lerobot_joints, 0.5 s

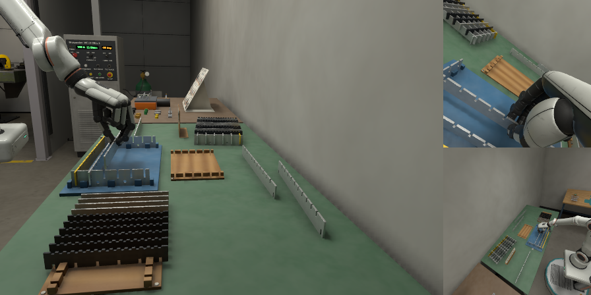R joints 42 6 128 59 26 -95, 508 -275 95, 7 0 -100, 98 -19 7, 0, tips 21 56 176, 34 76 178, 8 76 177, -14 61 80, -31 59 72. Torso joints 524. Base. Camera 476 -1306 344, 33 91 -26, 94 -34 2
{"j1.pos": 42.5, "j2.pos": 6.0, "j3.pos": 127.9, "j4.pos": 59.1, "j5.pos": 26.0, "j6.pos": -95.0, "grip.pos": 0, "thumb_x.pos": 21.1, "thumb_y.pos": 55.5, "thumb_z.pos": 175.7, "index_x.pos": 33.5, "index_y.pos": 75.6, "index_z.pos": 177.7, "middle_x.pos": 8.1, "middle_y.pos": 75.8, "middle_z.pos": 176.9, "ring_x.pos": -14.3, "ring_y.pos": 61.4, "ring_z.pos": 79.6, "little_x.pos": -31.1, "little_y.pos": 59.1, "little_z.pos": 72.1, "t1.pos": 523.8, "forward.pos": 0.0, "left.pos": 0.0, "turn_left.pos": 0.0}

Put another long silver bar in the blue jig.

{"j1.pos": 42.9, "j2.pos": 6.1, "j3.pos": 128.9, "j4.pos": 62.0, "j5.pos": 25.8, "j6.pos": -98.3, "grip.pos": 0, "thumb_x.pos": 22.4, "thumb_y.pos": 70.6, "thumb_z.pos": 170.7, "index_x.pos": 31.6, "index_y.pos": 68.7, "index_z.pos": 174.9, "middle_x.pos": 7.7, "middle_y.pos": 68.1, "middle_z.pos": 173.1, "ring_x.pos": -14.5, "ring_y.pos": 61.8, "ring_z.pos": 79.2, "little_x.pos": -30.3, "little_y.pos": 58.6, "little_z.pos": 72.6, "t1.pos": 523.8, "forward.pos": -0.1, "left.pos": -0.1, "turn_left.pos": 0.0}
